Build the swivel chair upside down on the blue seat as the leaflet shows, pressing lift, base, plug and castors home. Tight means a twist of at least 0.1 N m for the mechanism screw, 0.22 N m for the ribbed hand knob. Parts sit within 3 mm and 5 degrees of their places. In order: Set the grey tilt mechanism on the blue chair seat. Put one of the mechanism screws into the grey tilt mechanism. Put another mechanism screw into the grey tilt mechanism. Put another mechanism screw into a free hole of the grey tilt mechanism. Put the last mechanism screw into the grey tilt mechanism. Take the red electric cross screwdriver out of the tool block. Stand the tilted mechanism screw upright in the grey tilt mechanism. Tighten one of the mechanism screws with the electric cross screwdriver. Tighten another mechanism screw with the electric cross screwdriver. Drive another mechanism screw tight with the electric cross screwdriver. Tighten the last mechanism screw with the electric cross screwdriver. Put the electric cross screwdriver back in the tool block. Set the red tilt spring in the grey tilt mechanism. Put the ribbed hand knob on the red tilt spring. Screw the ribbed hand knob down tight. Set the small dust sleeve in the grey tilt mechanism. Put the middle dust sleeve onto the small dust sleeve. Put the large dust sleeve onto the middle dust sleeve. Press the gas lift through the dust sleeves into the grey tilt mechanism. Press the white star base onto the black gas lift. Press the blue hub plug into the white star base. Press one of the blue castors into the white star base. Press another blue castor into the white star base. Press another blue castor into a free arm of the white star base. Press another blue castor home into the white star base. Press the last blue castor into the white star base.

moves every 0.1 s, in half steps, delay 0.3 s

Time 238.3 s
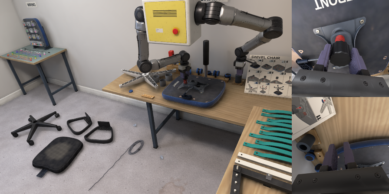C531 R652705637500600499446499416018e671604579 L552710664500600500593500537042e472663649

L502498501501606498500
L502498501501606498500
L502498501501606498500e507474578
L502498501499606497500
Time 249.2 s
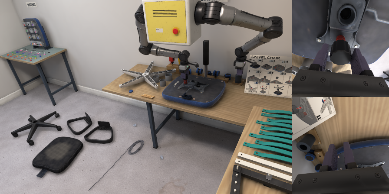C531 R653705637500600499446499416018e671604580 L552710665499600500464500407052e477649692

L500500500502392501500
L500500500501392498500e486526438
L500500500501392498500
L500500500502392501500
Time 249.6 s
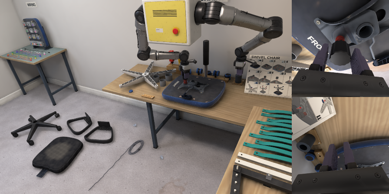C531 R653705637500600499446499416018e671604580 L552710665499600499545500411052e472656678

L501500498501392503500
L501500498500392500500e503518422
L500500500502396501500
L499500502502422501500
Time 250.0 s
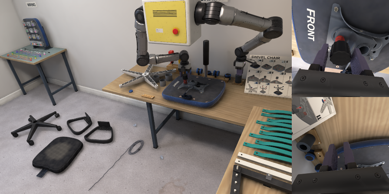C531 R653705637500600499446499416018e671604579 L552710665499600499596500473052e471661662

L500500500500450500500
L500500500500464500500
L500500500502466501500
L500500500502464501500e506500474
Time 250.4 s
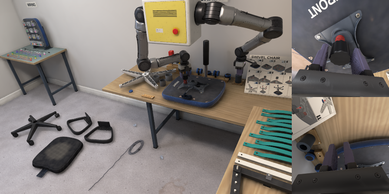C531 R653705637500600499446499416018e671604579 L552710664500600499592501539052e472663648

L503500499501458498500
L502500501501434498500
L500500500500408500500e529500423
L501500498499394502500
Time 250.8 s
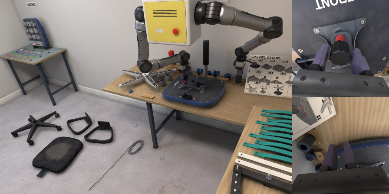C531 R653705637500600499446499416018e671604579 L552710665500600500578501563052e474664641

L500500500502392501495e545492415
L500500500502392501500
L500500500502400501500e551482426
L501500498502436501500
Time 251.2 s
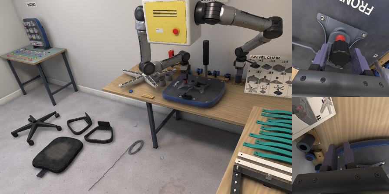C531 R653705637500600499446499416018e671604579 L552710665500600499518501598052e481663623

L500500500500478500495
L499498502500498500500
L500498500500502500495
hold
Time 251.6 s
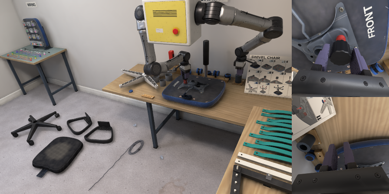C531 R653705637500600499446499416018e671604579 L552710664500600500460500592044e489660612

L500498500500502500495
hold
L500498500500500500504
hold
hold
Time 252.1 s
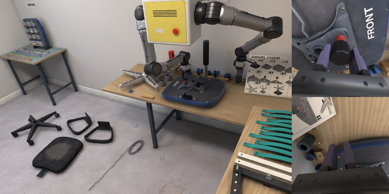C531 R653705637500600499446499416018e671604579 L552710664500600500460500592043e489660613

hold
hold
L499496502
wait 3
L502496501500546500500
L502496501500592500500e450518571
L501496503500608500500
L501496503500610500500e451512590
L501496503500610500500
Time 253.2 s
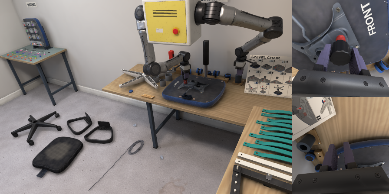C531 R652705637500600499446499416018e671604579 L552710664500600500503500600043e484662620

L501496503500610500500e463502593
L501496503501610498500
L501496503501604498500
L501496503501578498500e485494569
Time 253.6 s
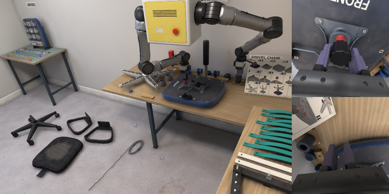C531 R653705637500600499446499416018e671604579 L552710664500600500576500565043e474664639

L501496503501552498500
L501496503501540498500
L501496503501536498500
L501496503501536498500
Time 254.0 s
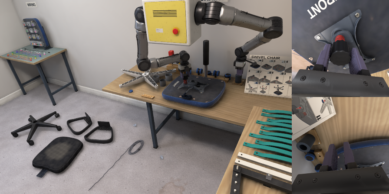C531 R653705637500600499446499416018e671604579 L552710664500600500598500520043e471663654

L501496503501540498500
L501496503501566498500
L501496503501594498500e500480575
L501494503501608498500
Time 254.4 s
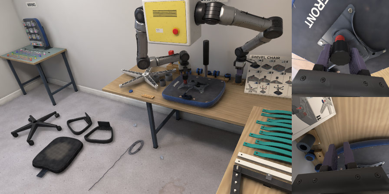C531 R653705637500600499446499416018e671604579 L552710664500600500599500485043e470661660

L503494503501608498500
L502494501501610498500
L504494501499610497500
L502494501498608499500
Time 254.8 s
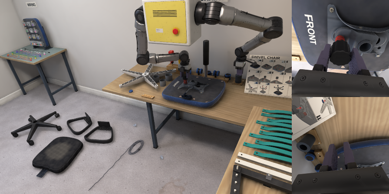C531 R653705637500600499446499416018e671604579 L552711664500600500558500418043e471657676

L502494501498608499500e523466565
L502494501498608499500
L502494501498608499500
L502494501498608499500
